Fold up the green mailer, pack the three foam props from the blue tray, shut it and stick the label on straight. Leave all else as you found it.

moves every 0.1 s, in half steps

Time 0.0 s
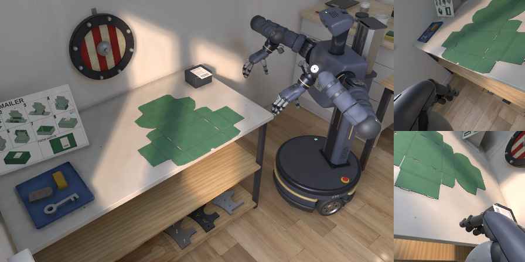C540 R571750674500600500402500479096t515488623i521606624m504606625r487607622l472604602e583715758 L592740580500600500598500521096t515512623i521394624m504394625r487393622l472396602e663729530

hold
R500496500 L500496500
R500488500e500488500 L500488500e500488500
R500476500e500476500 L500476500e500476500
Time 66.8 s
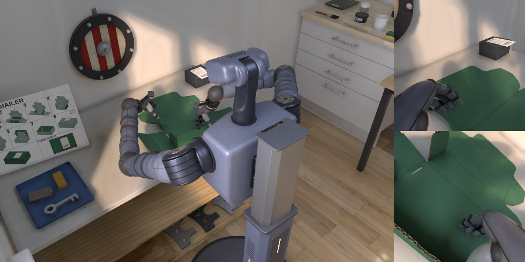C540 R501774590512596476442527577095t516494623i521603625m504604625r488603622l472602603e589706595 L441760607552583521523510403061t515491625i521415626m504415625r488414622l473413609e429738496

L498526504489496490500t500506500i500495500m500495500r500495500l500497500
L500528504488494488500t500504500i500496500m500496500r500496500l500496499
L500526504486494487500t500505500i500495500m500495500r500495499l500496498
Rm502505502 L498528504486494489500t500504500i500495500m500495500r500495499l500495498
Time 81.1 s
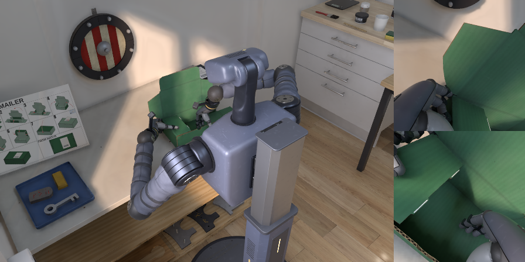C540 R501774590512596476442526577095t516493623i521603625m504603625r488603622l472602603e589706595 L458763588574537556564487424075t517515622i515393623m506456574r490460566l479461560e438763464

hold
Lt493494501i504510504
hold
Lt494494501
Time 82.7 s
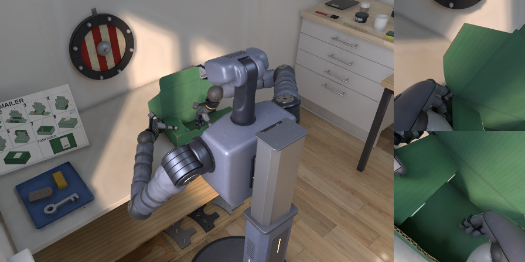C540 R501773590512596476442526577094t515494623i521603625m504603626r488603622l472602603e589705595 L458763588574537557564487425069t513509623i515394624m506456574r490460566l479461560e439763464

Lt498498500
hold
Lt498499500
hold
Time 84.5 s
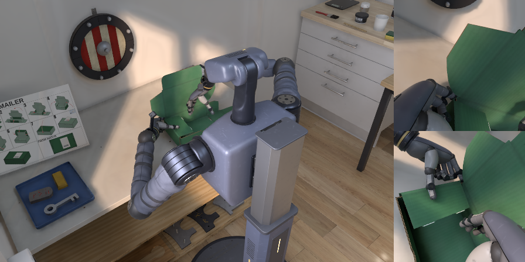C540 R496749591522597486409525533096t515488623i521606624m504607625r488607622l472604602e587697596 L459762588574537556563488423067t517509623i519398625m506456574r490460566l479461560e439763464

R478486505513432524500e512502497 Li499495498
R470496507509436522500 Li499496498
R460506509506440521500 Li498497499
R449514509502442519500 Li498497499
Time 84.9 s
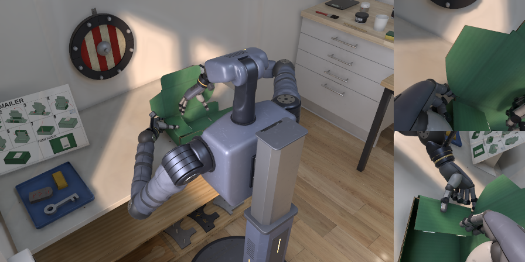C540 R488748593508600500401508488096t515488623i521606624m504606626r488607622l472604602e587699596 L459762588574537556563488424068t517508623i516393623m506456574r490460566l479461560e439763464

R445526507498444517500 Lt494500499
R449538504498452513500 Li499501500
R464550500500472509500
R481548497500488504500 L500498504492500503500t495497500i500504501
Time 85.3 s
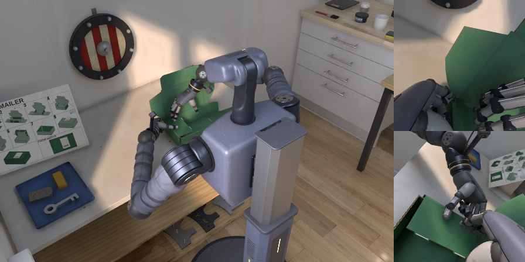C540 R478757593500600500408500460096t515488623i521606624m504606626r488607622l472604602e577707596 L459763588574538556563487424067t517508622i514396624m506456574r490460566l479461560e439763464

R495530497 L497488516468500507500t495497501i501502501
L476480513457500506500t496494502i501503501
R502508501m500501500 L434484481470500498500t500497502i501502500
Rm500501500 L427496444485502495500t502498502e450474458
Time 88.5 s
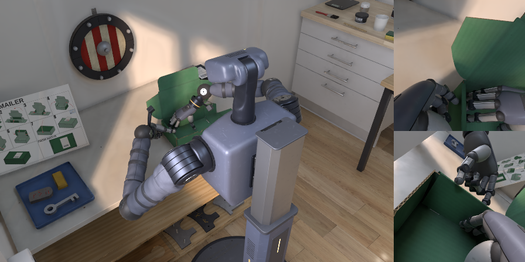C540 R473776591488599495409487460096t515486622i521606624m505605625r488607622l472604602e577720593 L457762575574551545564469430046t515493625i514408625m506457574r490460566l479461559e432759460

R468500480m498504499 L508504488i501505500
R469500481 L512508499t500497500
R472502484t500501501m498508499 L515512505499506497500
R478504487i500510496m499511498 L517514506t500497500i502506502
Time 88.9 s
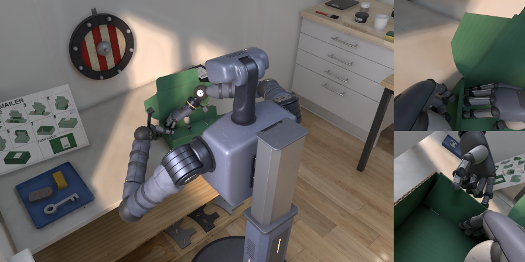C540 R469776589488599495409487460096t515488623i520603625m503599627r488605622l472604602e573721592 L456762573572552546565470430047t515490625i511400623m506457574r490460566l479461559e432759459

R484502488m500513497 L517514506t500499500i504512503
Ri501511496m500515497 L520516505t501487499i505525503m500500498r500500498l500500499
R489502490m501516496r500502499 L520520505502508496500t502473495i506541499m500500497r500500497l500500497
R491504491i501511495m501517495r500503499 L521522503504508497500t503461489i508554493m500500497r500500497l501500497
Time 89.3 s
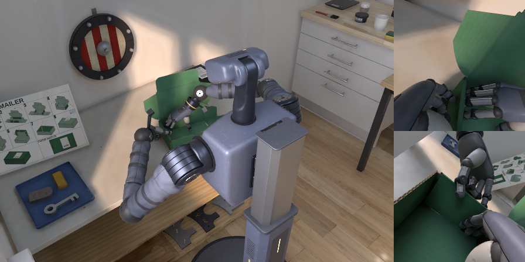C540 R469776588488599495409487461096t515487623i520604625m503600627r488606622l472604602e572721592 L455764574571552547566472430027t517473623i512405624m506457572r490460564l478461557e432760458

R491506491i501511495m501518495 L526524502i508553491m500500497r500500497l501499497
R491506491i501511496m501519495 L529524501498510495500t499485495i507546493m500500497r500500497l501499498
Ri501509497m501519495 Lt496498500i506539497m500500497r500500497l500499498
Rm502520495r500502500 L528522502496512494500t494506502i505529499m500500497r500500497l500500498
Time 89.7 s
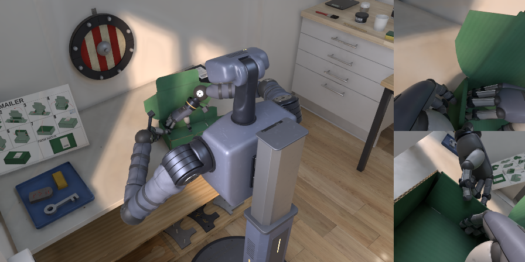C540 R469776589488599495409487461096t516488623i521606624m503602626r488607621l472604602e573721592 L455765574570552549568475431019t523467621i512408624m506456568r490460560l479460554e433761457

Ri502509496m502520494 Lt493514503i504520501m500500497l500500498
Ri501508496m502520494 Lt492517502i503513501m500500497r500499497l500499498
Rm502520493 Lt493515502i503512501m500499498r500499499
Rt498499500i501508496m502521493 Lm500500501r499499501l500500501
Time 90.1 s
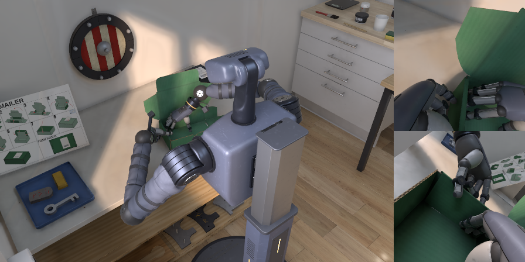C540 R469776589488599495409487461096t516488623i521606624m504603626r488608622l472604602e573721593 L455766574570552548567474431037t520483624i512406624m506456565r490459558l479459552e433761457

Rr499500499 Lm500500504r499499503l500501503
Rm502522493 L527518504504510500500t496499500i504517502m500500505r500500504l500501503
Rm502522492 L528524502513510506500t496493499i504521501m500500502r500500502
L528528502517512511500t496485498i505528500m500500499r500499499l501500499
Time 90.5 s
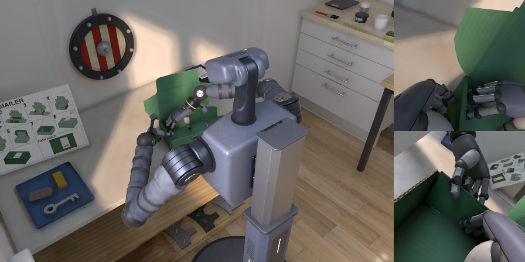C540 R469777589488599495409487461096t516488623i521606624m504603626r487608621l472604602e573721592 L456766573567553552569482430038t525484624i511406624m506456569r490459561l478460555e434762455

Rm502523492r500499501 L527532504518512513500t494476495i506539497m500500497r500499498
L527536504518512513500t492473493i507544494m500500497r500499497l501499498
Rm502524492 L527538504518512513500t488478496i507541495m500500497l500499498
Rt498499500i500507497 L527538504513512509500t484487499i506537496m500500497r500499497
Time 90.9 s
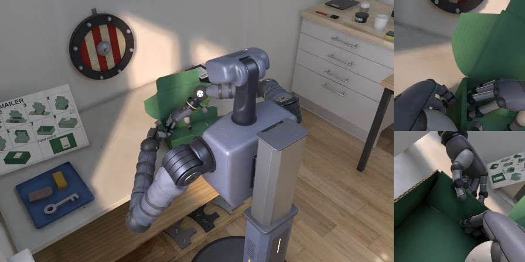C540 R469777589489599495408488462096t516488623i521606624m504604626r487607622l472604602e572721592 L456768573561554558570497429023t538471620i512409624m506456565r490458558l479459553e438765451

Rt497499499m502524491 Lt480495501i505531497m500499498l500499498
Rm502524491 Lt479502503i505525499m500499498
Rt498498499m503524491 L525536508504514500500t478506503i504520500r499499499
Ri500506497 Lt478507503i504517500
Rt498497499m503525490 Lt477507503i503514501
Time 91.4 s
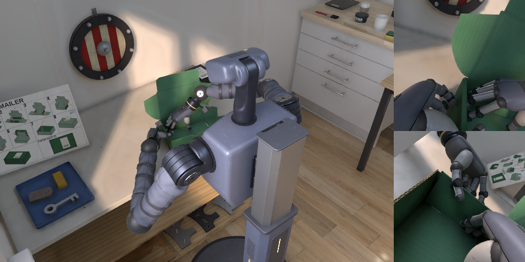C540 R469777588489599495409488462096t515489623i521607624m503605626r487607622l472604602e573721592 L456768573561554558570498429029t539477622i512410624m506455563r489457556l478458551e439765450

Ri500505498 Lt477508503i503512501m500500502r500501501l500501501
L526538506511514505500t477508502i503511501m500501504r500501503l501501502
Rm504526490 L526542506515514510500m500501505r500502504l501502503
L526540506513514509500m500501504r500501504l501501503
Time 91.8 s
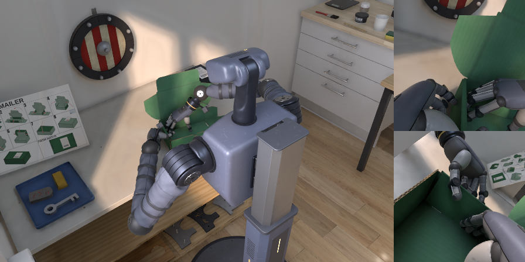C540 R469777589489599495408488462096t515489623i521607624m503605626r487607622l472604602e573721593 L456768573559554560570503429033t541481622i512409624m506456567r490459560l479460554e440766449

Rt498497498 L526540506t475502502i504514501m500500503
Ri500504498m504526490 Lt475497502i504519501m501500500r500499500
Rt498497498i500503498 L526540506t476493501i505523499m500500497r500499497l500499498
Rt499497499i500503499 Lt476493501i505524499
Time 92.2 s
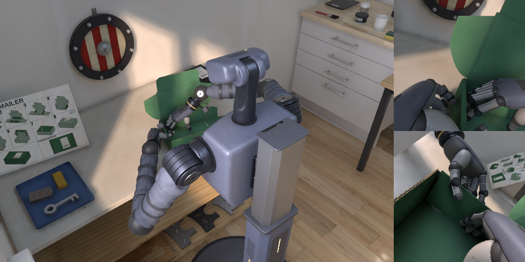C540 R469777589488599495409487462096t514487622i521608623m504605626r487607622l472604602e573721592 L456768573559554560570503429030t542478621i512409624m506456567r490458559l478459554e440766449

Rt499495498i500502499 Lt476494501i505525499m500500497
Rm504526490 Lt475496502i504524500m500499498r500499497l500499498
Ri500501499 Lt475498502i504523500m500499498
Rt500498499i500499500 Lt475499502i504522500m500499498
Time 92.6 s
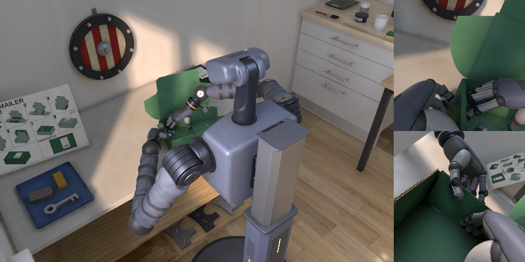C540 R469777589488599495409487462096t513483621i521608623m504606626r487607622l472604602e573721592 L456768573559554560570503429030t542477621i512409624m506455564r490457556l478458551e440766449

Ri500497501 L526542506512514508500t475500502i504521500
Rt501500500 L526546506518514513500
Ri500499501
L526548506510514507500t473502503i504519500
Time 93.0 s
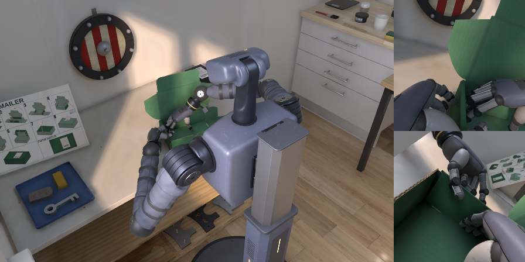C540 R469777589488599495409487462096t514483621i521606624m504606626r487607622l472604602e573721592 L456768573557553563569509429029t543476620i512409624m506455563r490457556l478458551e441766448

Lt473505504i504517501
Rt500501500 Lt473506504i504516501m500500501
Rm503526489 Lt473507503i504514501m500500502r500501501l501501501
Lt472507503m500501503r500501502l501501502
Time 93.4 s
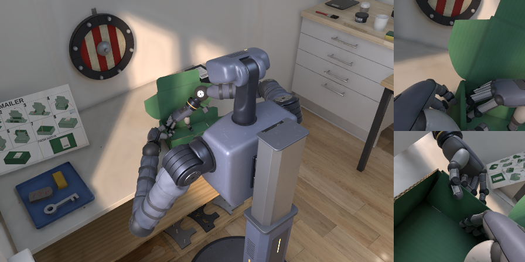C540 R469777589488599495409487462096t514484620i521606624m504606626r487607622l472604602e573721592 L456768573557553562569510428030t543477621i512409624m506455564r490458557l478459552e441766448

Rm503527489 Li504513501m500501503r500501503
Rt501500500 L523552507513512511500t472506503i503514501l500501502
L524554505521512517500i504515501
L526556506519512516500t472504503i504515501
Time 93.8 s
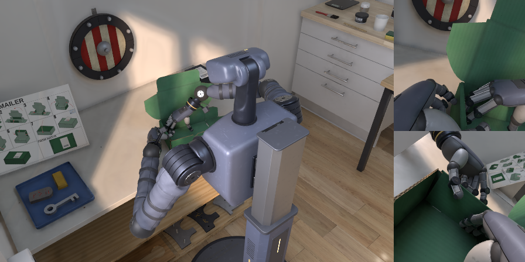C540 R469777589488599495409487462096t515484620i521606624m504606626r487607622l472604602e573721592 L456767573555552565568517429029t546477621i512408624m506456567r490458559l478460554e442767447

Lt471504503i504516501l501499500
L524558505m500500499r500500499l501499499
Lt470506504
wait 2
Li504516501
Lt470508503i504515501
Lt470509503m500500501r500500501l500500501
Li504514501m500500502
Lt470509504i504515501r500500502
Lt470507504i504516501r500500501
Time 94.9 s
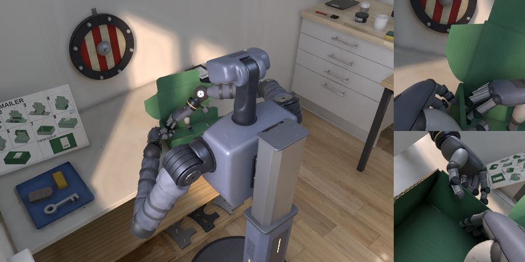C540 R469777589488599495409487462096t515484620i521606624m504606626r487607622l472604602e573721592 L456767573555552565568518429028t546475621i512408624m506456568r490458560l478459554e442767446

Li504517501m500500499r500500499
Rm503528489 Li504516501
Lt470508504
Li504515501
R483502489
Lt470508503m500500501r500500501
Rm502527489 Lt470509503i504514501l501501501
Lm500500502
Rm502526489 Lt470508504i504515501r500500501
Lt470507504i504517501m500499500
Lm500500498r500500499l500499499
hold
Li504516501
Lt470508504i504515501
hold
Lt470508503m500500501
Lt470508503i504514501r500500501l500501501
Rm502526489 Lt470509503m500500502
Lt470508504i504515501
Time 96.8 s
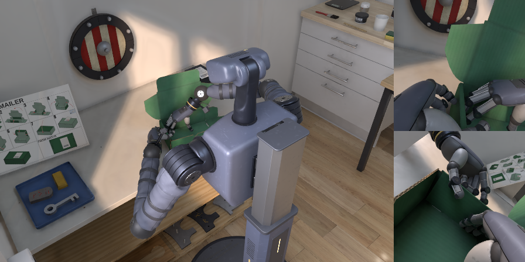C540 R470777589488599495409487461096t515484620i521606624m504606626r487607622l472604602e573721592 L456767573555552565568518429028t546475621i511408624m506456568r490459560l478460555e442767446

Lt470507504i504516501
Li504517501m500500499r500500499l501499499
Lm500500498
Lt470507503i504516501
Lt470508503i504515501
hold
Lm500500501
Lt470507504i504516501
Li504517501m500499500
Lm500500499r499500499l500500499
Li504516501
Lt470508504m500500499
Li504515501
Lm500500501r500500501l500500501
Lt470509503
Li504514501m500500502
Lr500500501l501501501
Lt470508504i504516501
Lt470506504i504517501m500500499l501500500
Lm500500498r500499499l500499499
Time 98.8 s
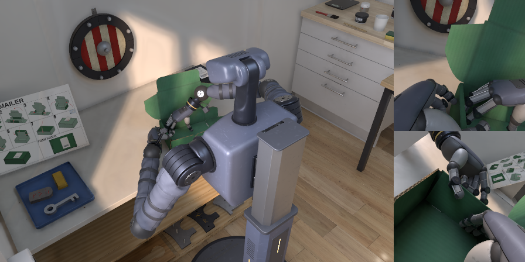C540 R470777589488599495409487461096t515484620i521606624m504606626r487607622l472604602e573721592 L456767573555552565568518429028t546475621i511408624m506456567r490459560l479460555e442767446

Lr500499498l500499498
Lt470507504i504516501
Lt470508504
Li504515501r500500501l501500501
Lt470509503m500500501
Li504514501m500500502r500501502
Ll500501501
Lt470508504i504515501
Lt470507504i504517501
Lm500500499r500499499l500499499
Rm502526489 Li504516501m500500498r500499498
hold
Rm502526490 Lt470508504i504515501
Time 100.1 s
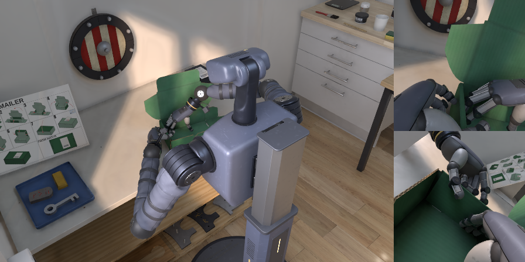C540 R470777589488599495409487461096t515484620i521606624m504606626r487607622l472604602e573721592 L456767573555552565568518429029t546476621i511408624m506456567r490458559l478459554e442767446

Lm500500501
Lr500500501
Lt470509503i504514501l501501501
Lm500500501r500501502
Lm500500501l501501501
Lt470508504i504515501
Lt470507504i504517501
Lm500500499r500499499l500499499
Lm500500498r500499498
Lt470507503i504516501
Li504515501
Lt470508504m500500501
Lt470508504r500500501
Li504516501
R481502489 L521552508498512499500
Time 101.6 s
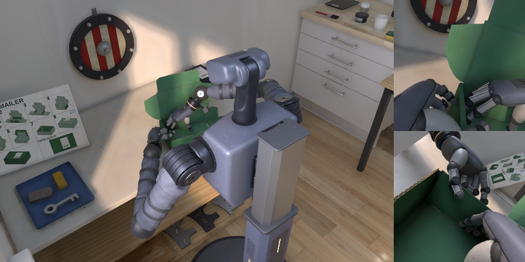C540 R470777589488599495409487461096t515484620i521606624m504606626r487607622l472604602e573721592 L456767573555552565568518429029t546476621i511408624m506456567r490458560l479459554e442767446

R479502488 L517540511484514488500t470508504i504515501
R478502487 L514530513475516479500t472507503
R475500488t500501500 L512520512472520475500t477501501i504519501
R477498489m502524489 L511508510471520473500t482492499i504526500m500500499r500500499e444456537
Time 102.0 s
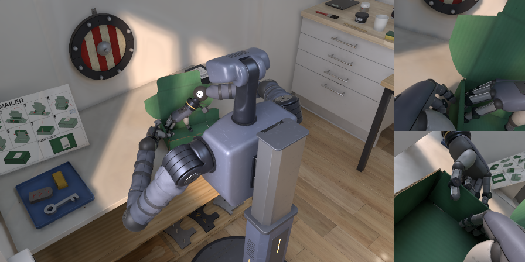C540 R468777588488599495409487461096t517483620i521606624m504608626r487607622l472604602e572722592 L455767574564555554567494426040t528485624i511405624m506456567r490458560l479459554e434762452

R478498487t498501500 L511500510468520469500t490480496i506536498l500500499e452458543
R479498488t497501501m502523490 L515490510467522468500t496474494i507545495m500500498r499500498
R481498489 L519486507467522468500t498481495i507542495m500500497r499499498l500499498
R479496488 L526488506475518474500t497496499i505534497r500499498
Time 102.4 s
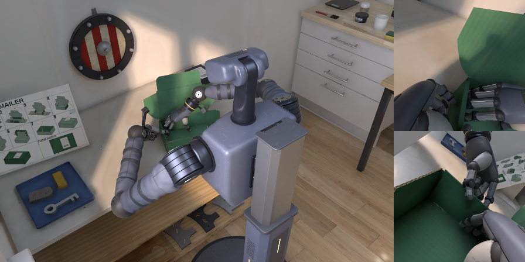C540 R467777588488599495409487461096t516483620i521606624m506606625r487607622l472604602e571722592 L452764574577552536559463428019t520466621i512408624m506456565r490458558l478459553e425753461

R478494487t497502500 L533494505490516484500t497502501i505529499m500499498r500499498l500499498
Rm499525490 L537498502t497506502i504524500
Rm498527490 Lt497508502i504521500
Rt499500500 Lt498509502i504519501
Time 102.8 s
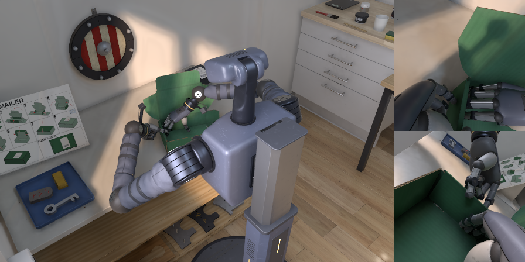C540 R466777587488599495409487461096t513484620i521606624m506603626r487606622l472604602e571722592 L452763574580551532556457429025t517471623i511407624m506455563r490457556l478458551e424752463

Rm497528490 Lt499512501i504517501m500501501r500500501l501501501
Rt500499500m497529489 Lt499515501i504515502m500501507r500502506l501502506
Rt501500500 Li505519502
Rm498529489 Li506523502m500500506l500501504
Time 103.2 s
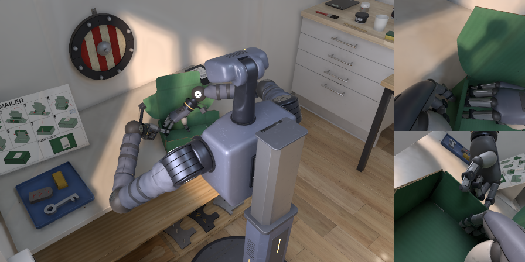C540 R466777587488599495409487461096t513483620i521606624m504604626r487606622l472604602e571722592 L452763574580551532556457429042t515486624i511402623m506456569r490459561l479460556e424752463

Rt502500500m499530489 Li506527501m500500505r500500502l500500502
R500500500500500500500t502501501 L500500500500500500500i507530501r500500502l500500502
Rm499530489 L500500500i507533500m500500503r500500502
Rt502500500 Li505529499r500500502
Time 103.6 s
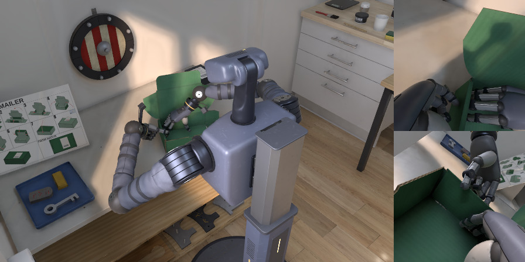C540 R467776588488599496409487461096t514486621i521606624m505613625r487606622l472604602e572721592 L450763574578553535559458431039t515489624i515414625m506456574r490459564l478460558e423751462

Rt502498499m498520490 Li504524498r500500502l500500501
Rm497519491 Li504524498
Rm497517491 Li504523497r500501501
Rm497516492 Ll501501501
Rm496515493 Li503523497
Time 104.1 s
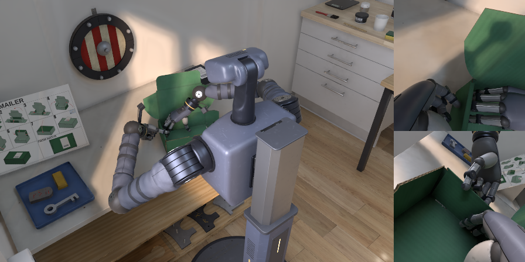C540 R467776588487599496409487460096t515486621i521606624m505611624r487606622l472604602e572721592 L450763574578552534559458431037t515489624i515417625m506456574r490460566l479461560e423751462

Rm496515494 L521498503
R482502496m496515494 L540496504503514490500
R471500490497500496500t502498500m495514495 L564494505505522485500
R470498488m495516494 L567494504506522487500i505526497
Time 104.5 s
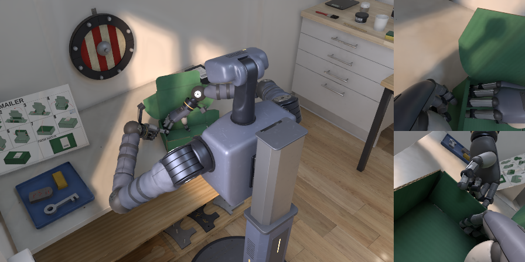C540 R466776588488599495409487460096t516484621i521606624m505599627r487603623l472604602e571722592 L452762573581550531554457428042t515489624i511407624m506456574r490460566l479461560e424752463

Rt500502502m494523493 L557496506i507533497
Rt499503502m495528492r500506498 L552498508i508538497
Rt499504502m495530491r500507498 Li508540496
Rt500505502m495531490r501508497l500501499 L552498508503516488500i508542496
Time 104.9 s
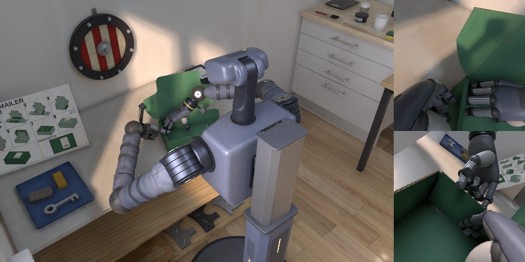C540 R466777588487599495409486461096t515484621i521605624m504598627r487602623l472604603e571722592 L453762573580551532555457429043t515489624i511406624m506456574r490460566l479461560e424752463

Rt500506502m495533489r501509497
R478500485499496497500t500506502i500502499m495534488r501510497 Li509542495
Rt500507502m495535487r501510496
Rm495536486r501511496
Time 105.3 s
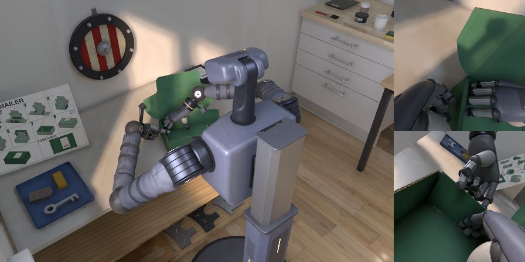C540 R466777588488599495409486461096t515485622i521606624m504599627r487603623l472605602e571722592 L453762573580551532556457429043t515489624i512406624m506456574r490460566l479461560e424752463

R476498486t501507502m494537486r501511496 Li509542495
Rt501508502r501512496
Ri500499500
Ri500499501r501512495
Rt501508502m494536485r501512495
